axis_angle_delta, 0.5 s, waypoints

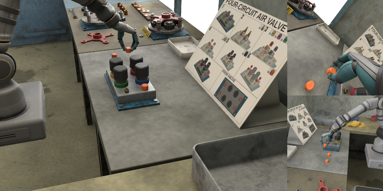R 518 188 80, 0 0 -100, 98 -17 0, 14, tips 13 26 104, 20 54 105, 5 53 105. Base. Camera 253 -1029 562, 22 84 -49, 96 -27 -2

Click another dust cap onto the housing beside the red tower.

position: -1.0 -9.2 0.2; rotation: -0.68 0.19 -0.71 0.1; gripper: 0.0; thumb: 0.1 1.4 -0.4; index: -0.1 -0.7 -0.2; middle: 0.0 -0.6 -0.3
base: 0.0 0.0 0.0
